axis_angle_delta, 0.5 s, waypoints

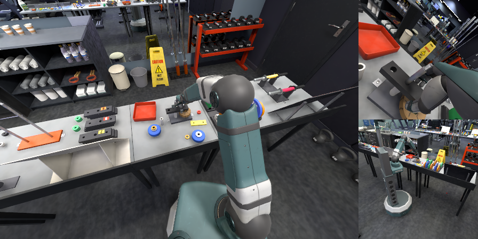R 604 298 885, 0 0 -100, 89 46 0, 49, tips 15 15 125, 21 79 125, 4 79 125. Base. Head 11 53. Camera 13 187 1543, 60 12 -79, 19 -98 0

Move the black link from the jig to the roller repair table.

position: 0.0 0.0 0.0; rotation: 0.77 0.29 0.57 0.1; gripper: 1.9; thumb: 0.0 1.1 0.0; index: 0.0 -1.0 0.0; middle: 0.0 -1.0 0.0
base: 0.0 0.0 0.0
